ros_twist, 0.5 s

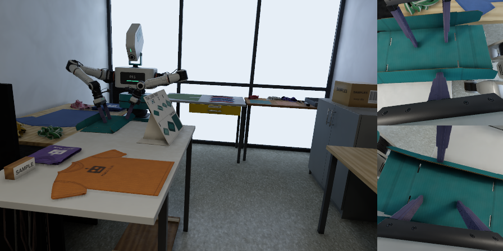R 426 -99 18, -4 33 -94, 99 13 0, 109. L 389 38 36, 5 -38 -92, -99 -13 0, 0. Base. Camera 2278 708 480, -96 -11 -24, -12 99 4

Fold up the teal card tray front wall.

right_twist: {linear: {x: 0.000, y: 0.000, z: 0.000}, angular: {x: 0.00, y: 0.00, z: 0.00}}
right_gripper: {position: 0.110}
left_twist: {linear: {x: 0.000, y: -0.007, z: -0.001}, angular: {x: 0.00, y: 0.00, z: -0.09}}
left_gripper: {position: 0.000}
cmd_vel: {linear: {x: 0.000, y: 0.000}, angular: {z: 0.000}}
